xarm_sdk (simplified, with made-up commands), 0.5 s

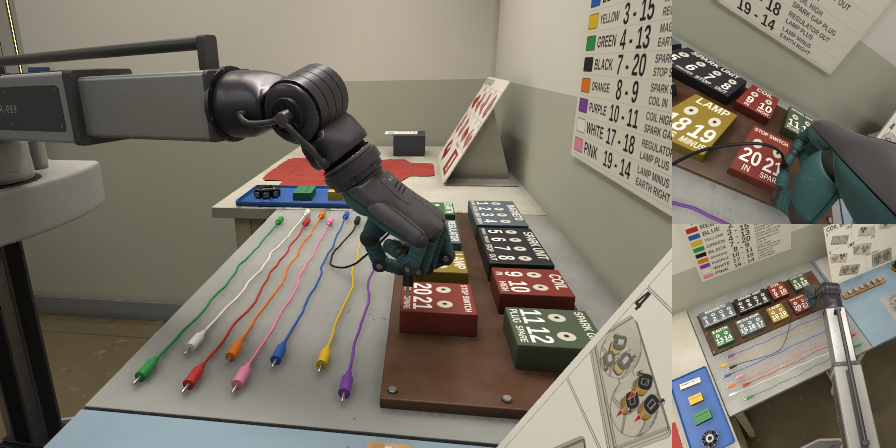R 798 -189 73, -4 13 -99, 99 -11 -5, 0, tips 17 37 104, 19 58 104, 7 32 70, -8 29 65, -17 31 57. Base. Camera 829 -736 314, -20 93 -30, 98 20 -2
arm.set_servo_cartesian([797.7, -189.2, 73.5, -176.9, -7.3, 83.4])
arm.set_gripper_position(0)
arm.move_thumb(17.2, 36.8, 103.6)
arm.move_index(19.0, 58.5, 104.0)
arm.move_middle(7.1, 32.2, 70.2)
arm.move_ring(-7.5, 29.4, 64.5)
arm.move_little(-16.8, 31.3, 57.1)
base.move(0.0, 0.0, 0.0)

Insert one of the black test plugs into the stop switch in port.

arm.set_servo_cartesian([831.1, -149.6, 82.2, -174.7, -27.5, 80.6])
arm.move_thumb(17.8, 42.0, 100.6)
arm.move_index(20.0, 53.3, 100.9)
arm.move_middle(7.0, 32.1, 70.2)
arm.move_ring(-7.8, 29.5, 63.3)
arm.move_little(-16.1, 31.0, 58.4)
